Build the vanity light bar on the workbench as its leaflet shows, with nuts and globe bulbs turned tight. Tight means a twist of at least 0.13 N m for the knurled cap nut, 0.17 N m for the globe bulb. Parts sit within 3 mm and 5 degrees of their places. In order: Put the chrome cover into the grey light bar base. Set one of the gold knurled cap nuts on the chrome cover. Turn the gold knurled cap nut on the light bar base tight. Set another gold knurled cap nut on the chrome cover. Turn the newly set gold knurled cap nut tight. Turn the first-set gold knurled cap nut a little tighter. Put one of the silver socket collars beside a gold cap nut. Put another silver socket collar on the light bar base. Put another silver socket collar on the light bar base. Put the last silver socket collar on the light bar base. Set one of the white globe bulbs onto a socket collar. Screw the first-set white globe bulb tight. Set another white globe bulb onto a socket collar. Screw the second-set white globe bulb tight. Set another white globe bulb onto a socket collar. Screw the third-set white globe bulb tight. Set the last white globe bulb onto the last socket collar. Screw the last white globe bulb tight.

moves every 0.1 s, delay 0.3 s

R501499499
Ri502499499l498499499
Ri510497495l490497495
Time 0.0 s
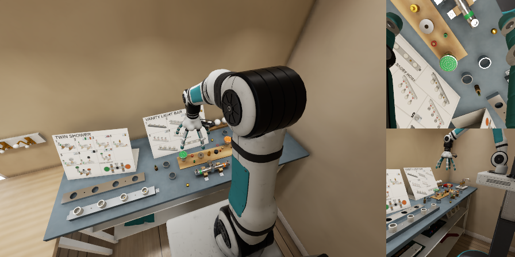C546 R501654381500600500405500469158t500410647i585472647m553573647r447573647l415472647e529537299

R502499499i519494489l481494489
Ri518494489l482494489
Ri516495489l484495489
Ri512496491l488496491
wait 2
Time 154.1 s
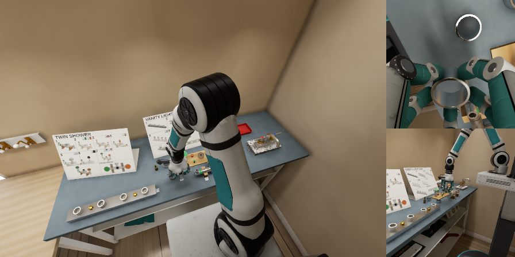C546 R479699349501600501582498558039t500473646i526492646m516522646r483522646l474492646e508547310

R439500479500501501500
R439501479t500509496i488503494m490488493r509490494l513506493
R440501479500501501500
R440500479499502501500
R440500479
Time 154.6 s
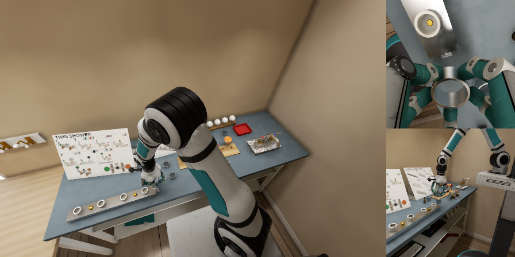C546 R446700338501600501583499556039t500473646i526492646m516522646r483522646l474492646e492552305

R440500479500501501500
R440500479500501501500
R441500479500501501500
R441500479500501501500
R442499479500501501500
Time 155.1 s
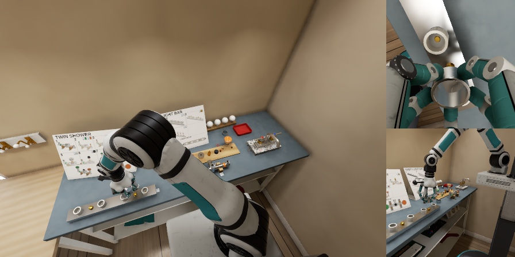C546 R413700327501600500584499554039t500473646i525491645m516522646r484523646l474492646e477563299

R447499481500501501500i488505495r509489494l513505494
R454500483500501501500
R465500487500501501500
R475499490
R488498495
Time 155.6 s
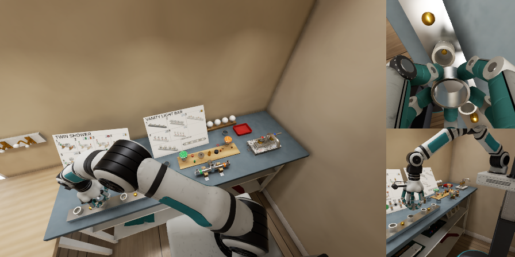C546 R381701316501600500585499552039t500473646i525491645m516522646r484523646l474492646e462581293

hold
hold
hold
R501499499
hold
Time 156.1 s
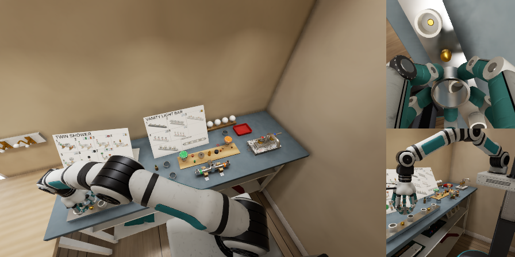C546 R369701312500600500586499551039t500473646i526491646m516522646r484523646l474492646e458591291

B500503500
B500513500
B500525500
B500534500
B500537500
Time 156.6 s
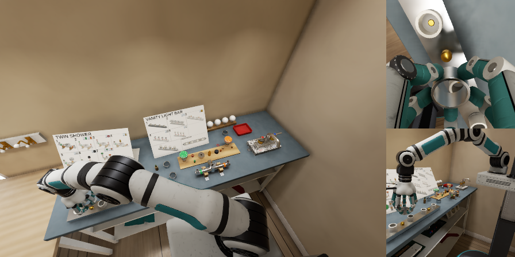C546 R368701311500600500586500551039t500473646i526491646m516522646r484523646l474492646e457591291

B500533500
B500522500
hold
hold
hold
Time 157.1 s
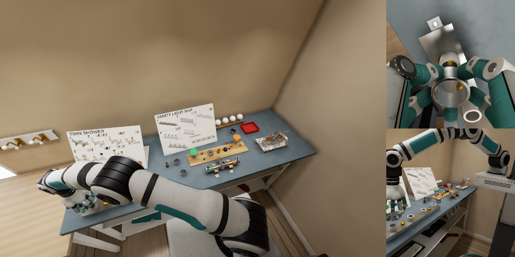C546 R370702312501600501586499551039t500473646i526491646m516522646r484523646l474492646e460591292

hold
hold
hold
hold
hold
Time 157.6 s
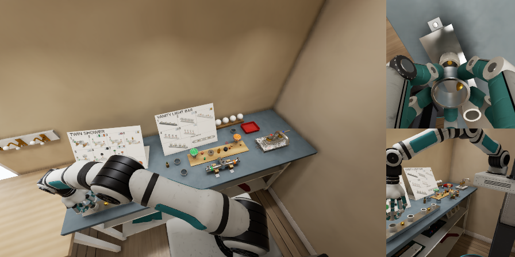C546 R369701311500600500586500551039t500473646i526491646m516522646r484523646l474492646e457590291

R503505500
R504511499
R504513499
R502511499
Ri488506495m489488492r508489494l513504494
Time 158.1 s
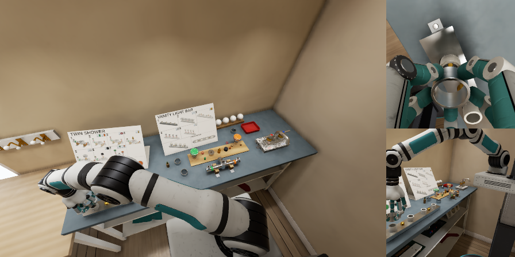C546 R369703312500600500586500551039t500473646i526491646m516522646r484523646l474492646e457591291

R502500499
R502499499
hold
hold
R501500500
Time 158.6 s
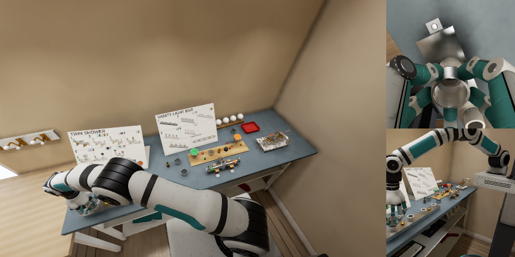C546 R370707311500600500586500551039t500473646i526492646m516522646r483522646l474491646e457593291

R501502499
R501504499
R501504499
R502503500
R502503500i488504494m490487492r510490494l513506494
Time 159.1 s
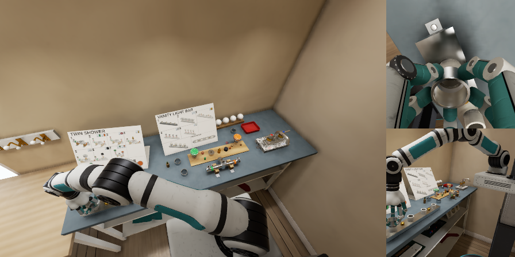C546 R369708311500600500586500551039t500473646i526492646m516522646r483522646l474491646e456594291

R501504499
R501504499
R502503499
R502503499
R502504499
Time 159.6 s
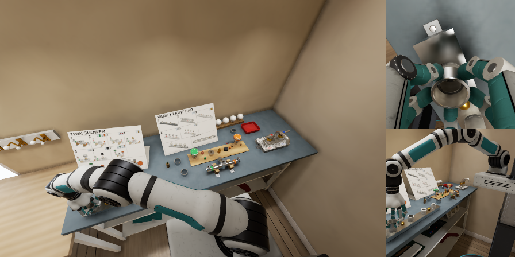C546 R369711311500600500586500551039t500473646i525492646m516522646r484523646l474492646e456596292

R501504499
R501504500
R502503500
R502503499
R501504499
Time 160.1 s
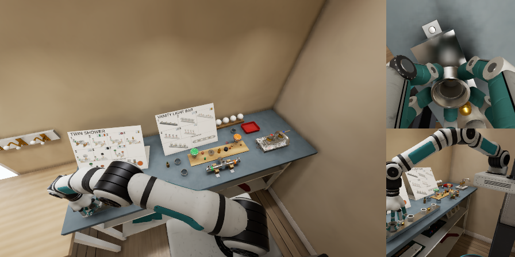C546 R369714311500600500586500551039t500473646i525492646m516522646r484523646l474492646e455598292

R501504499
R502503499
R501501499
hold
R501499499
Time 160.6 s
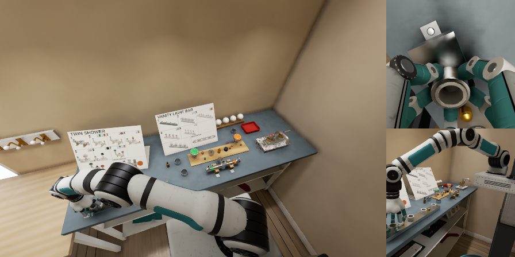C546 R369717311500600500586500551039t500473646i525492646m516522646r484523646l474492646e455600292

hold
hold
R502499500
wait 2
Rt500506498i492503497m493491495r507492496l509504496
Rt500502499i498501499m498497499r502498499l503501499
R502498499t500499500i501500500m500501500r500501500l499500500
hold
Rt500499500m500501500r500501500l499500500
Ri501500500r500501500
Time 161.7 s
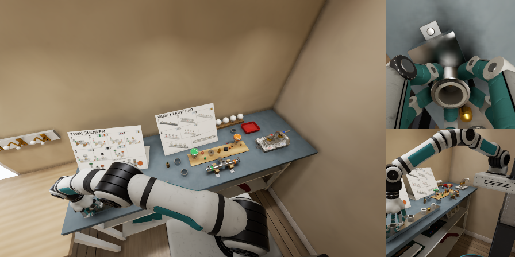C546 R369717312500600500586500551040t500473646i526491646m517523646r483523646l473492646e455600292

Rt500497500i503499500m502502500r498502500l497499500
Rt500494500i507498500m504505500r496505500l495498500
Ri506498500r497504500l495498500
Rt500496500m502503500
hold
hold
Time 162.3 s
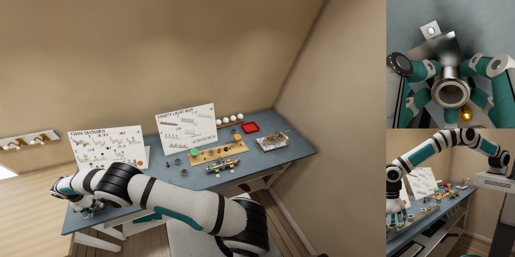C546 R370716311500600500586500551051t500467646i531490646m520527646r480527646l469490646e455600292

hold
R501497499
R501493499
R502483500
R506474503
R521471513
R537475523500499500500
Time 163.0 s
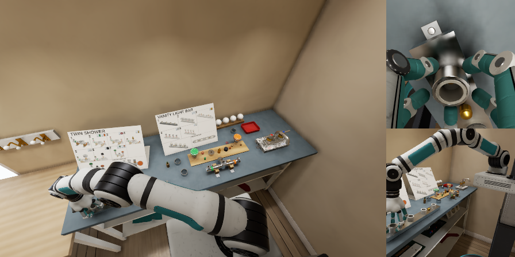C546 R369715311500600500586500551055t500464646i534489646m521529646r479529646l466489646e455599292

R547485531500496500500
R551495533500494500500
R552499534500493500500
R552499534500492499500
R553499534500492499500
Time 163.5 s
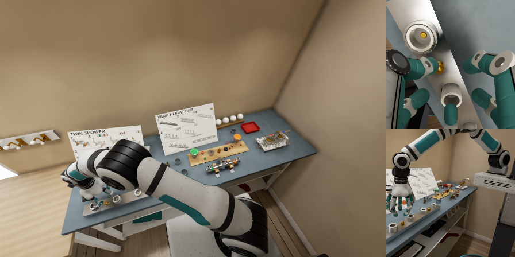C546 R385704323499600500584500555055t500464646i534489646m521529646r479529646l466489646e463581296

R553499534500493500500
R553499534500493500500
R553499534500493499500
R552499534500493499500
R552499534501493499500
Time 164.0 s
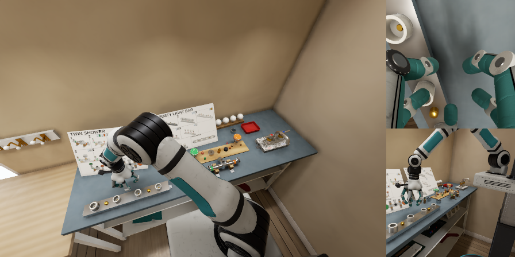C546 R413704342499600500575501566055t500464646i534489646m521529646r479529646l466489646e475569306

R553499534501492499500
R552499535500492500500
R553500534500493500500
R553500534500493499500
R552499534501493499500
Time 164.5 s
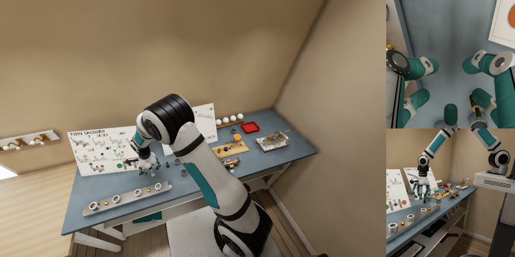C546 R441704361500600500565500576055t500464646i534489646m521529646r479529646l466489646e488562316

R550501532501493500500
R543509528500493500500
R534517522500493499500
R519522512501494499500
R508520504501496500500
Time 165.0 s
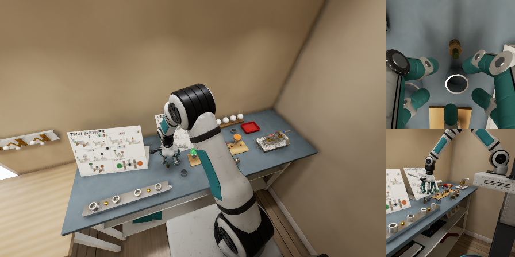C546 R468705379499600500554501584055t500464646i534489646m521529646r479529646l466489646e502561326

R503511500
hold
hold
R501499499
hold
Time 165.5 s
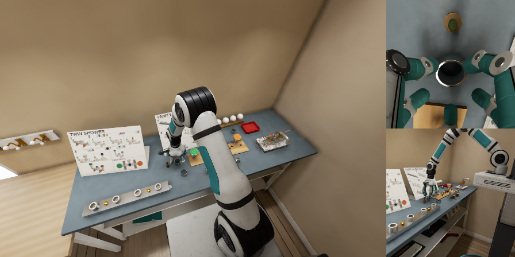C546 R476714384500600500547500588055t500464646i534489646m521529646r479529646l466489646e504567333

hold
R502499499
hold
R502499500
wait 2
R501501499
R500510498
R499518498
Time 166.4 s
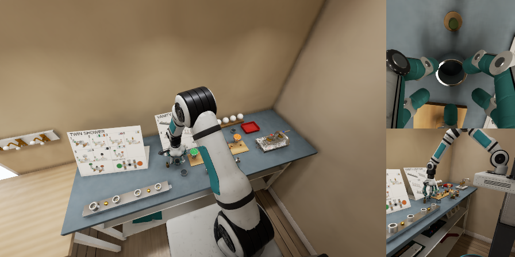C546 R476714384500600500548500588055t500464646i534489646m521529646r479529646l466489646e504567333

R499520499
R500517500
R501509499
R502502499
hold
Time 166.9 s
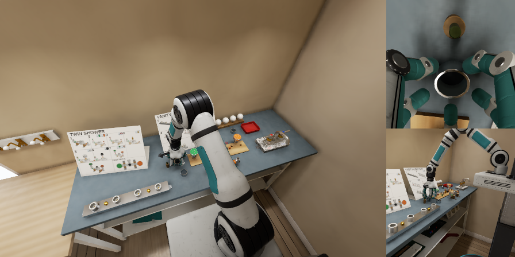C546 R475721384500600500547500588055t500464646i534489646m521529646r479529646l466489646e502572336

hold
Rt500501500m499499500r501499500l501500500
Rt500505500i496501500m497496500r503496500l504501500
Rt500508500i493502500m495493500r505493500l507502500
Rt500504500i491503500m497496500r503496500l504501500
Rt500504500i496501500m497496500r503496500l504501500
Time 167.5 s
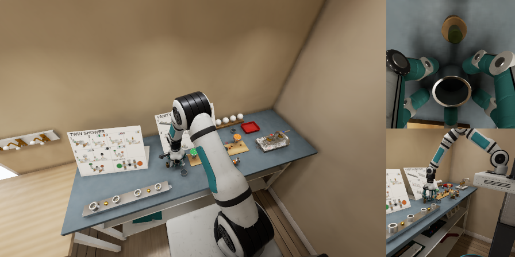C546 R475723384500600500548500588054t500465646i534489646m521528646r480529646l467489646e502574337

Rt500504500i496501500m500499500r502497500l504501500
Ri501500500r500499500
Rt500503498i494502498m496495497r503495497l505502498
Rt500507496i489504495m492490494r507490494l509503495
Rr507490495
R501497500t500508497i488504495m493490495r507490495l510503495
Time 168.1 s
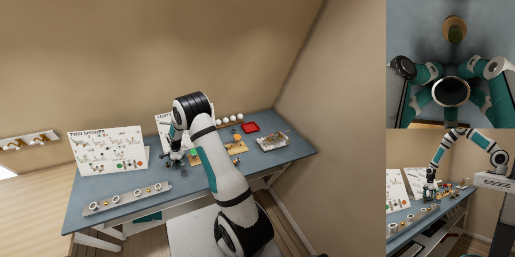C546 R475723384500600500548500588042t500472647i528491647m517524647r483524647l473491647e501574337

R501487499t500508496i487504494m492489495r508489494l512504495
R500474498t500509496i486505494m492488494r509488494l513505494
R497458496500499500500
R490449491
R475460479500499500500
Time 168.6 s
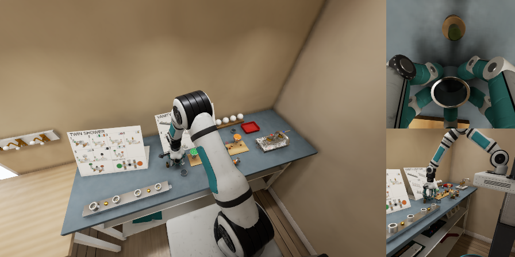C546 R475720383500600500548500588039t500473646i526491646m516522646r484522646l473491646e502572336

R461478466500498500500
R453492460499497500500
R451498459499498500500
R451501459500498500500
R451501459500498500500
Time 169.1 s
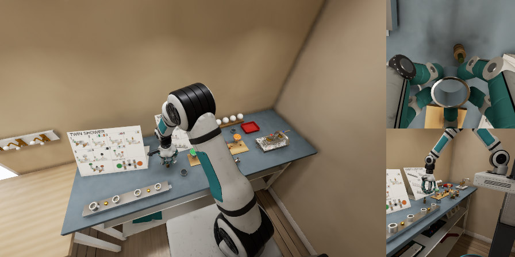C546 R461702373500600501545500589039t500473646i526491646m516522646r484522646l473491646e501559324

R452500459499498501500
R452500459499498501500
R452501459500498501500
R451501459500498501500
R451500459499497501500
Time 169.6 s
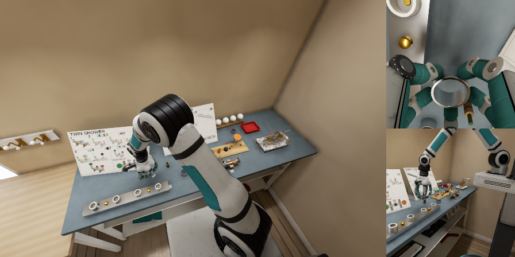C546 R435702351500600500542500591039t500473646i526491646m516522646r484522646l473491646e488560312

R452500459
R457501463500498501500
R463503468500498501500
R474508477500498500500
R484511485
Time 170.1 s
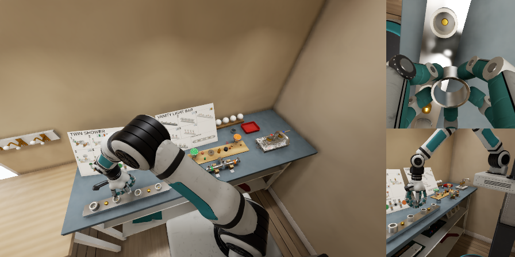C546 R408703329500600500538500593039t500473646i526491646m516522646r484522646l473491646e475567301

R493508493
hold
hold
R502498499500499501500
Ri486505493m491489494l513504494
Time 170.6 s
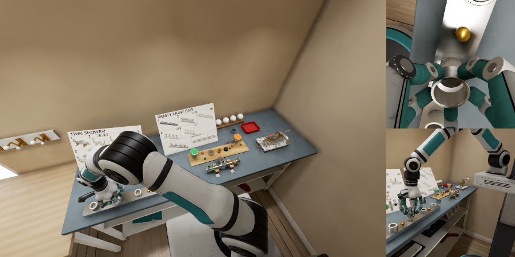C546 R397708320501600500536500593039t500473646i526491646m516522646r484522646l473491646e467574296

hold
R501499500
R501501500
R500503500
R500503500
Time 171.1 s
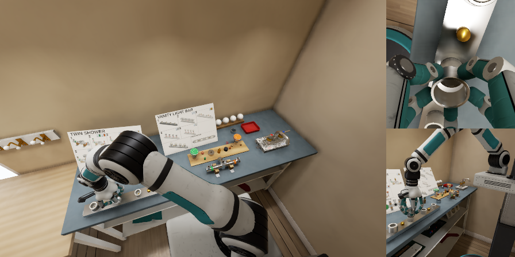C546 R397707320500600500535500594039t500473646i525492646m516522646r484522646l473491646e467574296

R501503500
R502504500
R502504499
R501504499
R501504499
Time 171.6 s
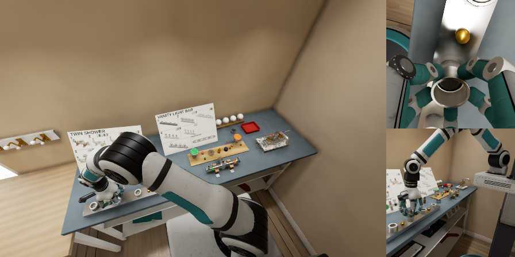C546 R397710320500600500535500594039t500473646i525492646m516522646r484522646l473491646e467575297

R502504499
R502503499
R501503499
R501504500
R501504500
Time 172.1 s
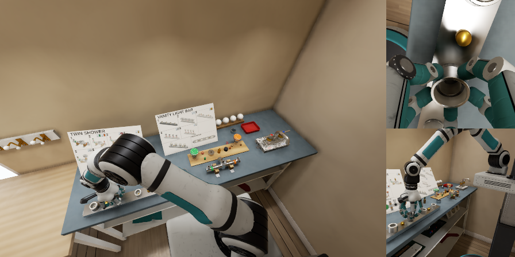C546 R397713320500600500535500594039t500473646i525492646m516522646r484522646l473491646e466577297

R501504499
R501504499
R501504499
R501503500
R501503500
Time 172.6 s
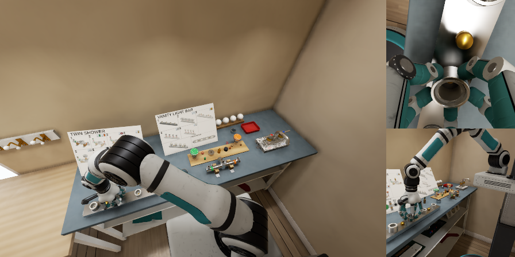C546 R397715320500600500535500594039t500473646i525492646m516522646r484522646l473491646e465579297

R501499499m493489495
hold
hold
hold
hold
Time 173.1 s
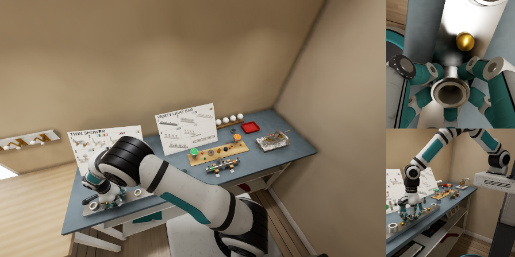C546 R396716320500600500535500594039t500473646i525492645m516522646r484522646l473491646e464580298

hold
Rt500506498i491503497m495493497r506492496l509503497
R502498500t500501499i498501499m499498499r502498499l502501499
Rt500499500i501500500m500501500r500501500l499500500
hold
R501499499t500499500m500501500r499501500l499500500
Ri501500500m501501500
Rt500496500i503499500m502503500r498503500l497499500
Rt500495500i506498500m504505500r496505500l495498500
Rt500495500r497504500
hold
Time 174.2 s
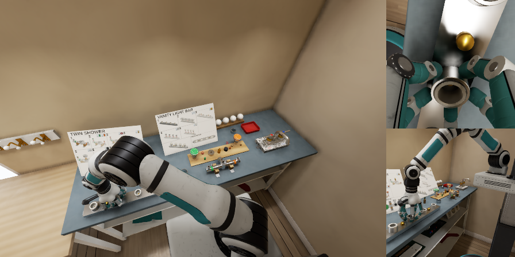C546 R397716320500600500535500594043t500470646i527491646m517524646r482524647l471491646e464580297

Ri502499500
R501497500
R502492500
R503482500
R510476503
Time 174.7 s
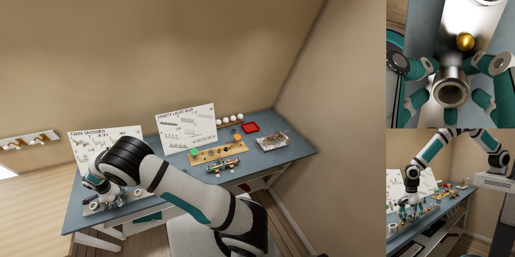C546 R397716320500600500535500594055t500465646i533489646m520529646r479529647l467489646e464580297

R528478512500501500500
R545484520
R553491525500501500500
R556496526
R556498525500501499500
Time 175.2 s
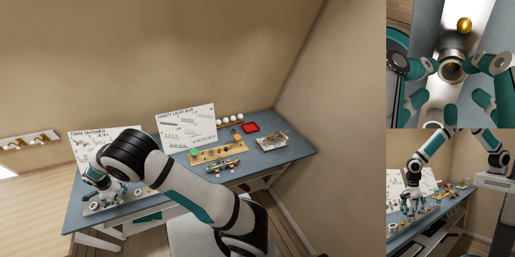C546 R402708323500600500535500594055t500465646i534489646m521529647r479529647l466489646e470572298

R556498525500502499500
R556498525
R556497525500502500500
R556497525
R556498525
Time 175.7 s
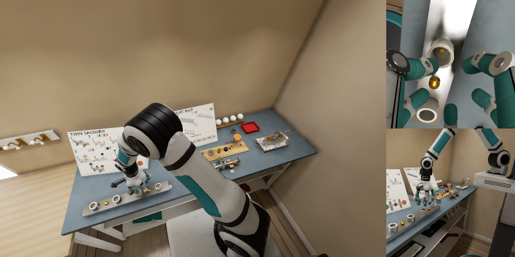C546 R431706337500600500538500593055t500465646i534489646m521529647r479529647l466489646e483560306

R556498525500501499500
R555497526501502499500
R555498526501502499500
R552501524
R545510520500502499500
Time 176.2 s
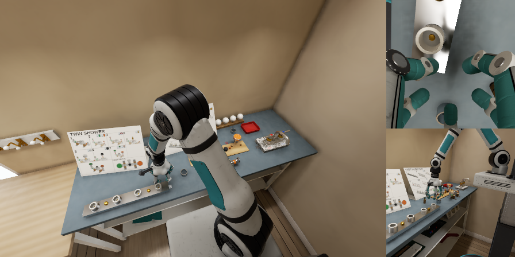C546 R461705351499600499540501592055t500465646i534489646m521529647r479529647l466489646e498554314

R534517515
R519521508
R508519503501501500500
R502510500
R501502499
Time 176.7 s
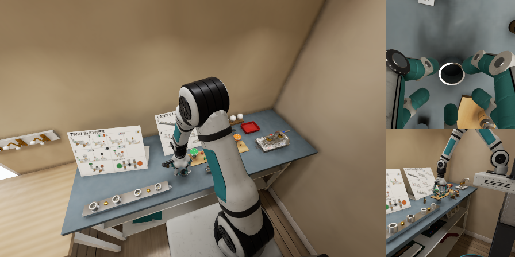C546 R486709363500600499543501590055t500465646i534489646m521529647r479529647l466489646e509555323

hold
hold
R501510500
R501520500
R501521499
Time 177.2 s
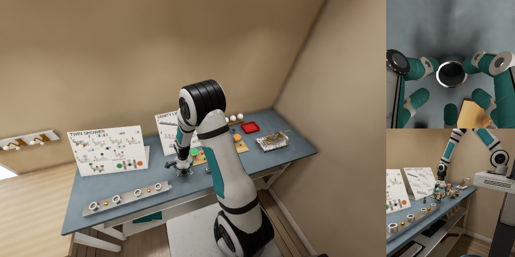C546 R487714364500600500543500590055t500465646i534489646m521529647r479529647l466489646e508558327

R501516500
R501509499
R501503499500500500500
hold
hold
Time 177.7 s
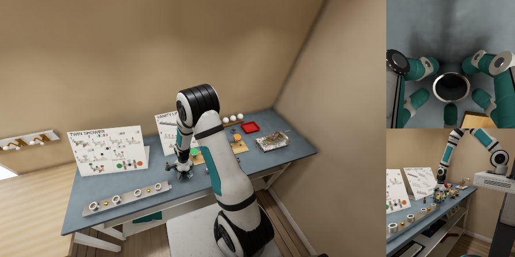C546 R487722364500600500544500590055t500465646i534489646m521529647r479529647l466489646e505564332

Rm499499500r501499500l501501500
Rt500504500i496501500m497496500r503496500l504502500
Rt500507500i493502500m495493500l507503500
Rt500509500i491503500m498496500r503496500l504501500
Rt500504500i496501500m497496500r503496500l504501500
Ri496502500m498496500r503496500l504501500
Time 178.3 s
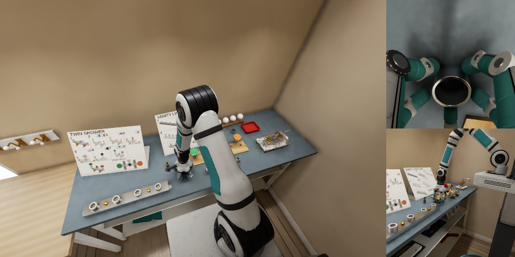C546 R487723364500600500544500590050t500467646i532489646m519527647r481527647l468490646e505565332

Ri499501500m499498499r501499499l501500500
Rt500505498i493502497m496494497r504495497l505502497
Rt500510496i488504494m493490494r507490494l511504495
Rt500511495i485505492m491487493r509488493l514505493
R501497499i486505493l513504494
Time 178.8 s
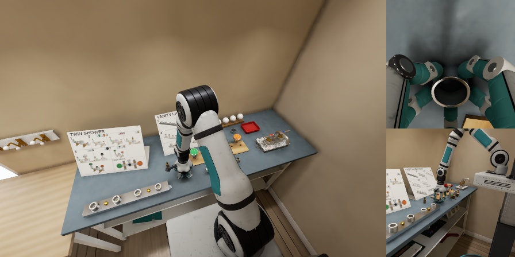C546 R487723364500600500544500590042t500471646i527491647m517523647r483524647l472491647e505565332

R501487499
R501476499
R497463498500499500500
R490457496500498500500
R475467490500497500500
